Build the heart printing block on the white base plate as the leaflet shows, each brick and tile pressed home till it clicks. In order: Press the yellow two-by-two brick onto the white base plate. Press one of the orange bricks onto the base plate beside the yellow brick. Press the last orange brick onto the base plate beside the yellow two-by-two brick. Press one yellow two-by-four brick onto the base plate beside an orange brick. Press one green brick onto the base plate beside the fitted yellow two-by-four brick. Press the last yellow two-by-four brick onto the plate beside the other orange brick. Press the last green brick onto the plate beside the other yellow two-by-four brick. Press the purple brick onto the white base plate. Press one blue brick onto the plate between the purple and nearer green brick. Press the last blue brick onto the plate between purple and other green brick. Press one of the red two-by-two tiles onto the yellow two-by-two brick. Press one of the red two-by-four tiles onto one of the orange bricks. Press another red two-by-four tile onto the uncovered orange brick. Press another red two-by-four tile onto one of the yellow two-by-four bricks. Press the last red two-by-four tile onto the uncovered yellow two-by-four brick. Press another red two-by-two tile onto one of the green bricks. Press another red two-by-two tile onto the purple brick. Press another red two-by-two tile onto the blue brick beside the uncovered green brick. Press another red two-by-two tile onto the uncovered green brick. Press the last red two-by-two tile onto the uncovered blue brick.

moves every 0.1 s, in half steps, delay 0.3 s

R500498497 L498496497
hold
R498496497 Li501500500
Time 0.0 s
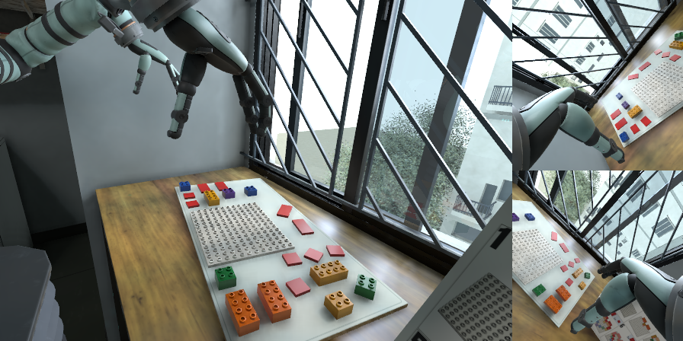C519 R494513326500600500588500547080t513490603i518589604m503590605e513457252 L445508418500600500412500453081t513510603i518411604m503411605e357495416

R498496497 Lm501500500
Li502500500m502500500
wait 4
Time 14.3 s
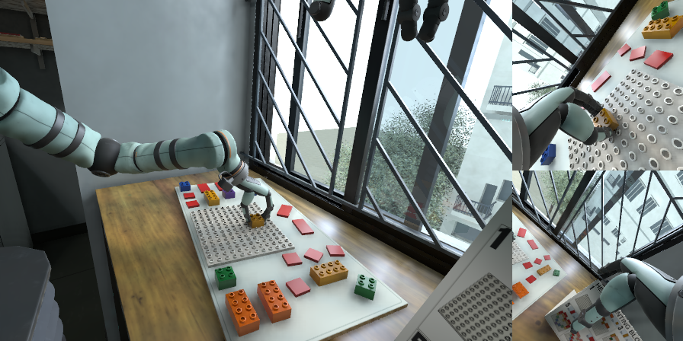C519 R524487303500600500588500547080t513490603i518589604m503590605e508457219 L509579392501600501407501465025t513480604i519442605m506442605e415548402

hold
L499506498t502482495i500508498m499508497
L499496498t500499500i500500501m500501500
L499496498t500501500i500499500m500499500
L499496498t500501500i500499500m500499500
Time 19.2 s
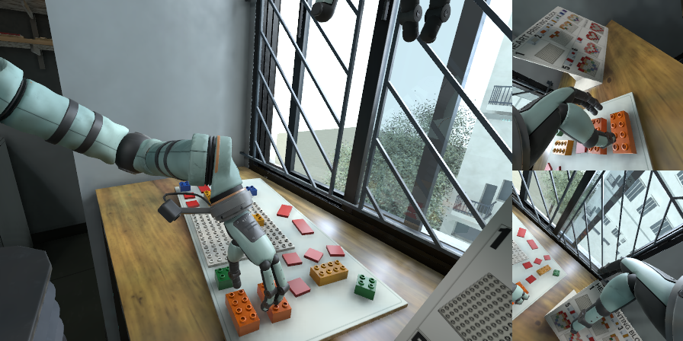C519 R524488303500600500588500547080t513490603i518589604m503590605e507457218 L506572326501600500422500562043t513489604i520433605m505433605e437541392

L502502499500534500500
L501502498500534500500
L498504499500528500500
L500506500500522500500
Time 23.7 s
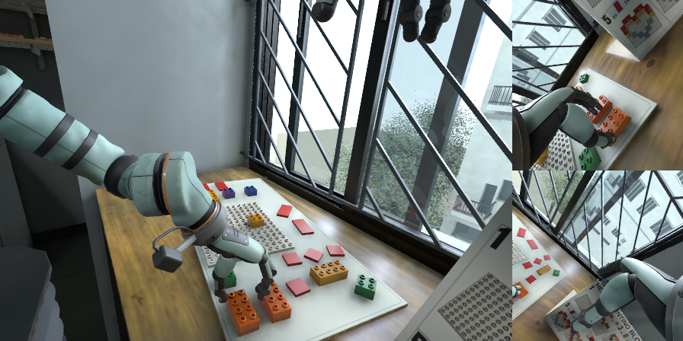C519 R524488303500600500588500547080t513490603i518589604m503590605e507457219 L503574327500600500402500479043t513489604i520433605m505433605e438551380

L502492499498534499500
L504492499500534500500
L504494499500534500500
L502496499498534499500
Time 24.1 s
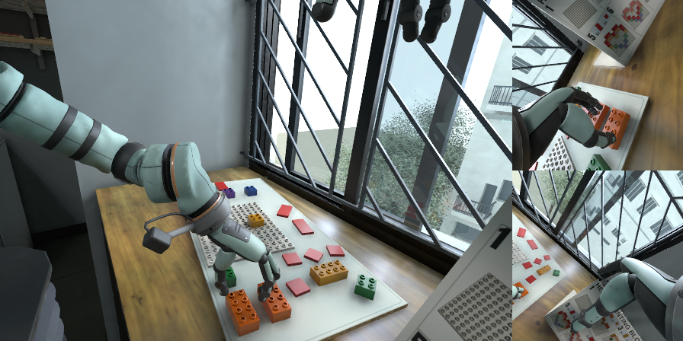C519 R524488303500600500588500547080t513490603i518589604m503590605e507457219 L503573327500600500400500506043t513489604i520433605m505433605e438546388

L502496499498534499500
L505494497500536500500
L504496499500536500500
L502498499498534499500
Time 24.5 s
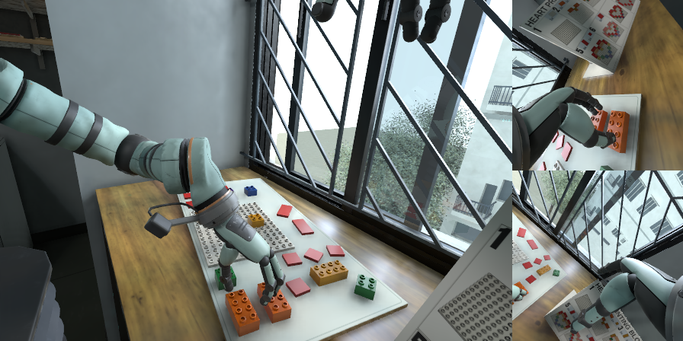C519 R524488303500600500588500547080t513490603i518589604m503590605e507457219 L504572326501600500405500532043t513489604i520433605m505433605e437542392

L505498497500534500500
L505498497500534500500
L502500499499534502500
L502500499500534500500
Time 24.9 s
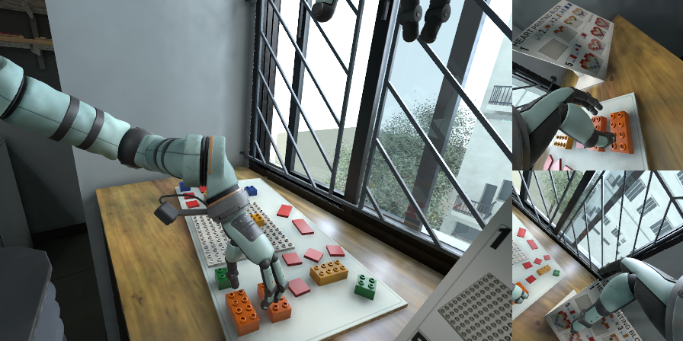C519 R524488303500600500588500547080t513490603i518589604m503590605e507457219 L506572326501600500419500559043t513489604i520433605m505433605e438538394

L502502499500536500500
L502502499500536500500
L501502498498534499500
L498504499500528500500
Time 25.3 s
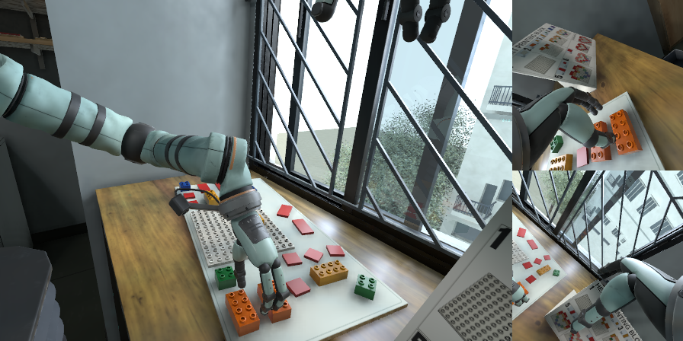C519 R524488303500600500588500547080t513490603i518589604m503590605e507457219 L507573325500600500438500579043t513489604i520433605m505433605e440536394

L498508499500522500500
L498506499500512500500
hold
L498498501
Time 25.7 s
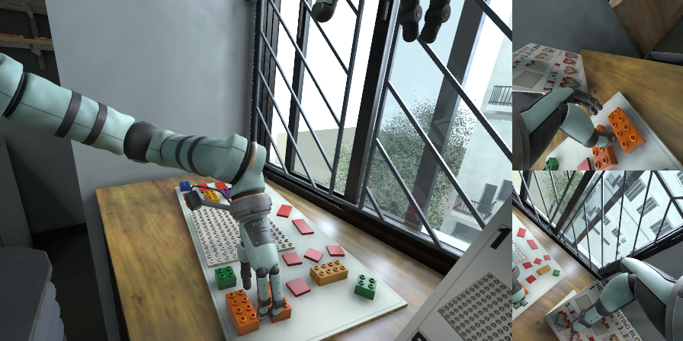C519 R524488303500600500588500547080t513490603i518589604m503590605e507457219 L508574325500600500455500589043t513489604i520433605m505433605e442535393

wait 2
L498494499500486500500
L498492499500470500500
L498490501500464500500
L496490501500466500500
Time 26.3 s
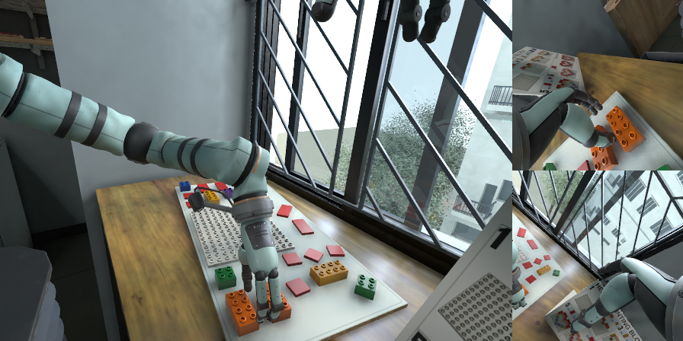C519 R524488303500600500588500547080t513490603i518589604m503590605e507457218 L508575325500600500457500590043t513489604i520433605m505433605e442535393

L496490501500466500500
L496492501501464498500
L496492501501466498500
L493492502500466500500
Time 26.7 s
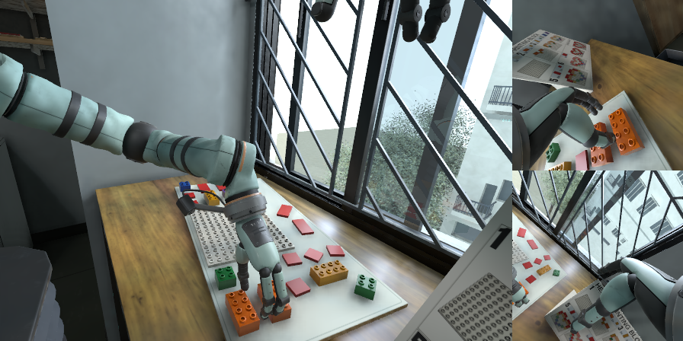C519 R524488303500600500588500547080t513490603i518589604m503590605e507457218 L508574325500600500437500578043t513489604i520433605m505433605e441535394

L491494502500464500500
L491494502500466500500
L493494502500466500500
L493496502500466500500
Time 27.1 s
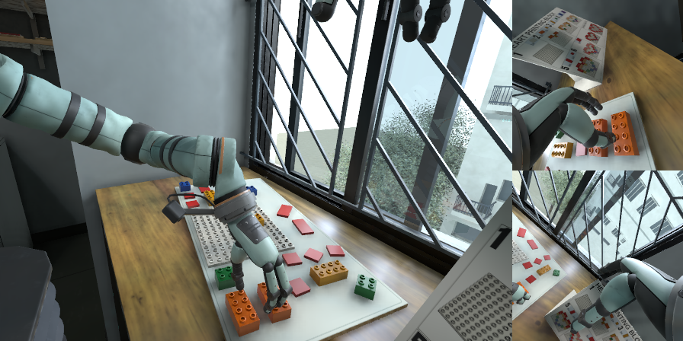C519 R524488303500600500588500547080t513490603i518589604m503590605e507457219 L507572326500600500419500558043t513489604i520433605m505433605e439536395

L491496502500466500500
L491496502501464498500
L491498502501464498500
L491498502500466500500
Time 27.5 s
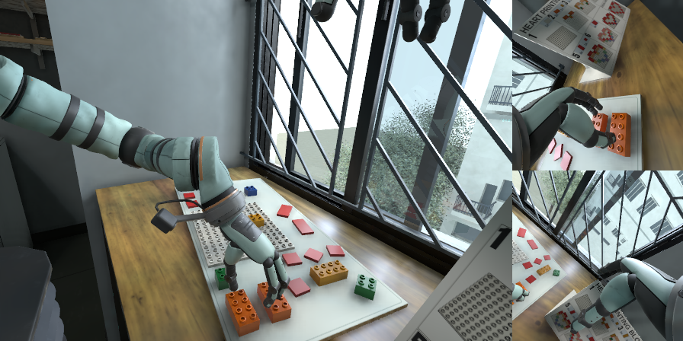C519 R524488303500600500588500547080t513490603i518589604m503590605e507457219 L506572326500600500406500535043t513489604i520433605m505433605e439539393

L491500502502466501500
L493500502502466501500
L493500502500466500500
L493502502500466500500
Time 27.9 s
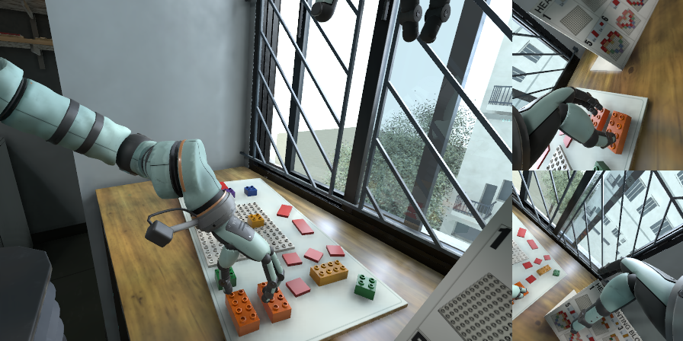C519 R524488303500600500588500547080t513490603i518589604m503590605e507457219 L504572327500600500400500505043t513489604i520433605m505433605e439543389

L494502500502466501500
L494502500502466501500
L496506501501470498500
L498506501501478498500
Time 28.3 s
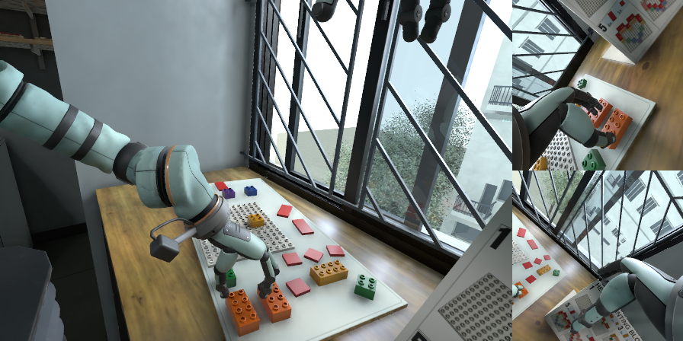C519 R524488303500600500588500547080t513490603i518589604m503590605e507457219 L503573327500600500402500479043t513489604i520433605m505433605e440547383

L498504501500488500500
L496502499500496500500
hold
hold
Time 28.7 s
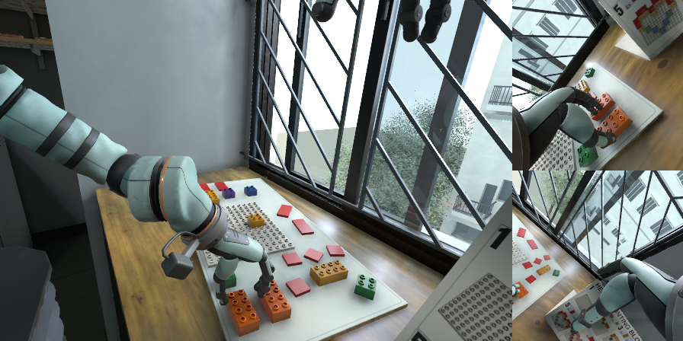C519 R524488303500600500588500547080t513490603i518589604m503590605e507457219 L503575327500600500408500460043t513489604i520433605m505433605e440550378

hold
L498494501500514500500
L498490501500530500500
L498488499500536500500
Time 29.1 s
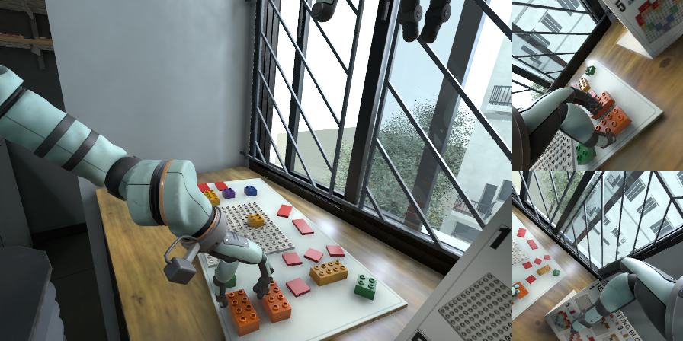C519 R524488303500600500588500547080t513490603i518589604m503590605e507457219 L503575327500600500409500459043t513489604i520433605m505433605e440551378

L500490500500536500500
L500490500500534500500
L500492500498534499500
L501492498498536499500
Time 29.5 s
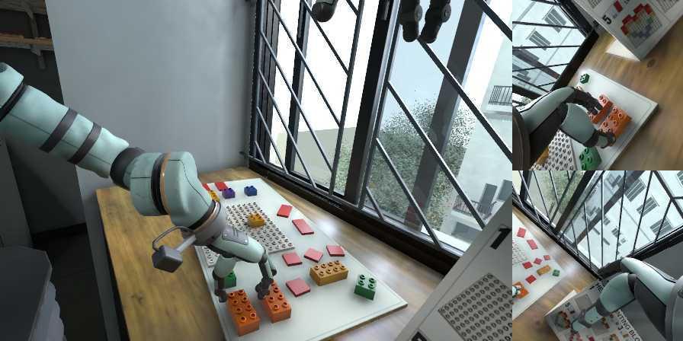C519 R524488303500600500588500547080t513490603i518589604m503590605e507457219 L503574327500600501402500479043t513489604i520433605m505433605e440547383

L502492499500536500500
L502492499500534500500
L502494499498534501500
L502494499498534501500
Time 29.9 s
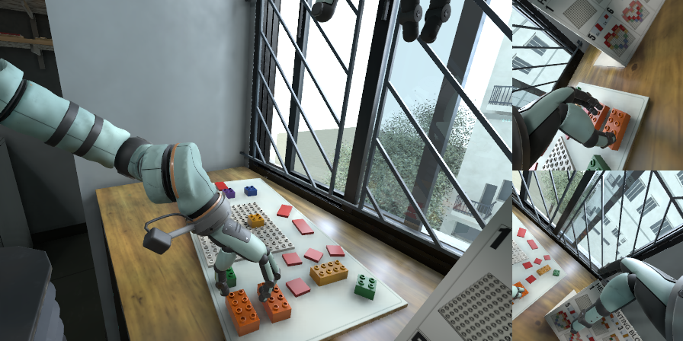C519 R524488303500600500588500547080t513490603i518589604m503590605e507457219 L503573327501600501400501506043t513489604i520433605m505433605e439543389

L504494499500534500500
L505496497500534500500
L503498497498534499500
L503496497498536499500
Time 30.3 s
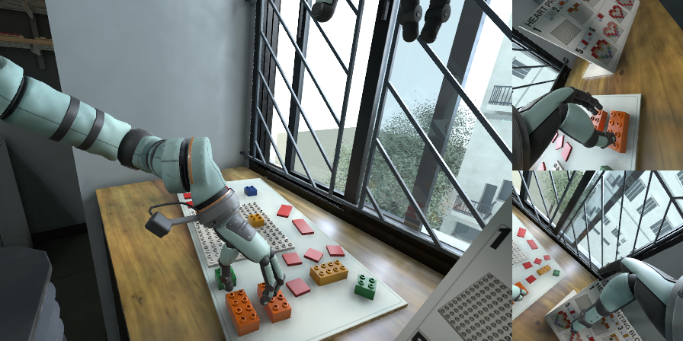C519 R524488303500600500588500547080t513490603i518589604m503590605e507457219 L504572326500600500405500532043t513489604i520433605m505433605e438539393

L504498499500536500500
L504500499500534500500
L503500497500534500500
L503500497500534500500
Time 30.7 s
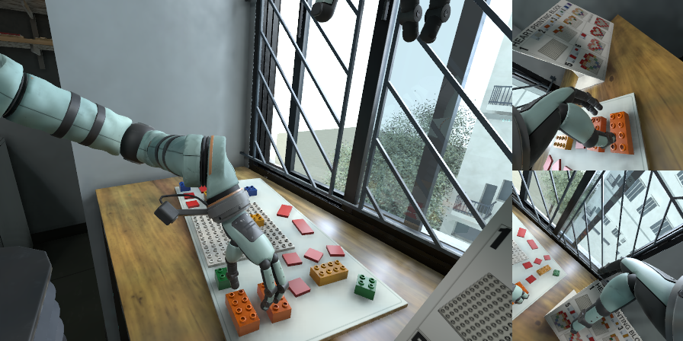C519 R524488303500600500588500547080t513490603i518589604m503590605e507457219 L506572326500600500420500559043t513489604i520433605m505433605e439535395

L501500498498534499500
L501502498498536499500
L501502498500534500500
L500504500500528500500
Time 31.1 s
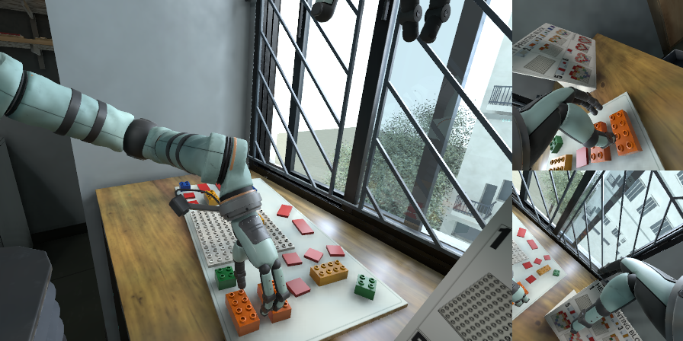C519 R524488303500600500588500547080t513490603i518589604m503590605e507457219 L507573325500600500435500576043t513489604i520433605m505433605e441534395

L500506500500522500500
L498504499500514500500
L498502501
L498500501
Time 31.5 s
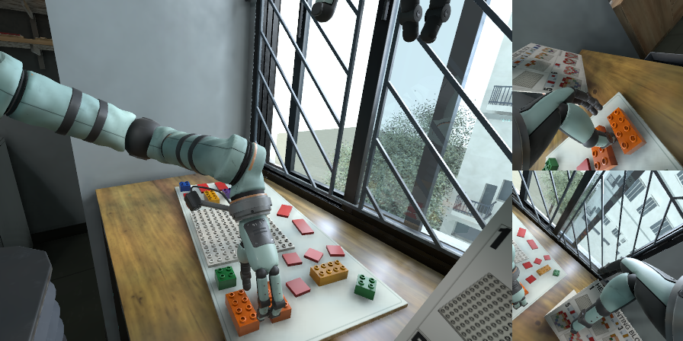C519 R524488303500600500588500547080t513490603i518589604m503590605e507457219 L508575325500600499457501590043t513489604i520433605m505433605e443533393

hold
hold
L498494499500484500500
L498490499500470500500
L496490501500466500500
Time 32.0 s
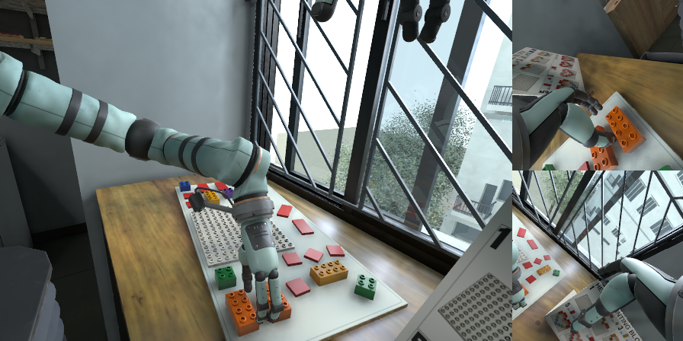C519 R524488303500600500588500547080t513490603i518589604m503590605e507457218 L508575325500600499459501591043t513489604i520433605m505433605e443533393

L496492501501464498500
L496492501501464498500
L496490501500466500500
L496490501500466500500
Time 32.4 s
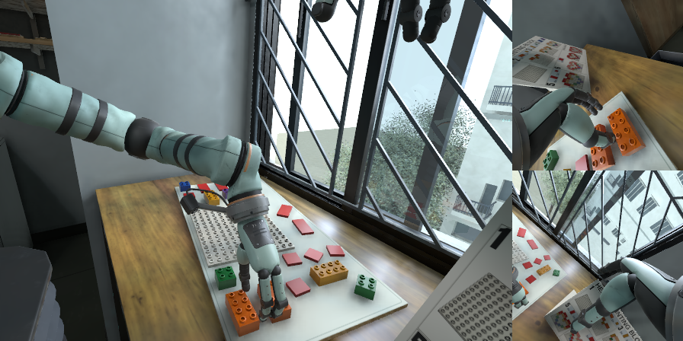C519 R524488303500600500588500547080t513490603i518589604m503590605e507457218 L508574325500600500443500582043t513489604i520433605m505433605e442533395

L493492502500466500500
L493494502500466500500
L493494502500464500500
L491494502500464500500
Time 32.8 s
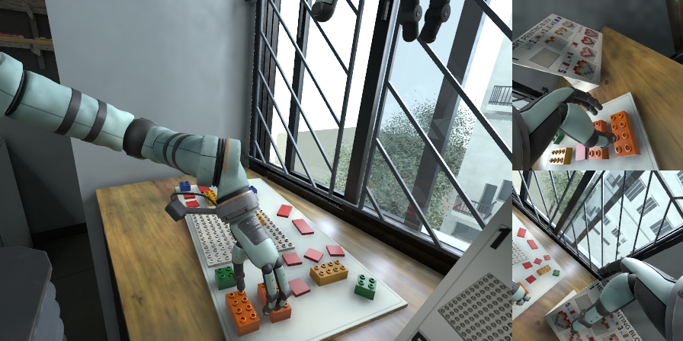C519 R524488303500600500588500547080t513490603i518589604m503590605e507457218 L507573325500600500423500564043t513489604i520433605m505433605e440534396

L491496502500466500500
L491498502502466501500
L491498502502466501500
L493498502501466498500
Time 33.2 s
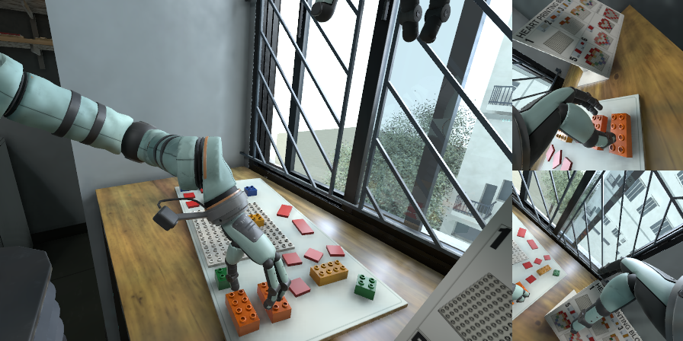C519 R524488303500600500588500547080t513490603i518589604m503590605e507457219 L506572326500600499407500538043t513489604i520433605m505433605e440536394

L491498502501466498500
L491498503500464500500
L493500502500464500500
L493500502502466501500
